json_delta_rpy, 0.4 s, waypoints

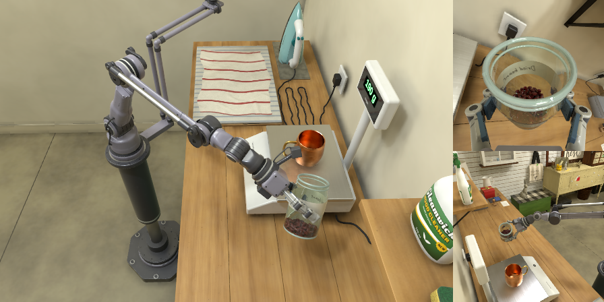R 713 105 221, 80 27 -53, 56 -65 52, 86. Camera 872 -368 952, -45 48 -75, 73 69 0

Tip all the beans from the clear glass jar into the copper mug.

{"arm": {"position": {"x": -45.3, "y": 67.7, "z": 12.7}, "rotation": {"roll": -13.0, "pitch": -5.9, "yaw": 1.2}, "grip": 0.66}}
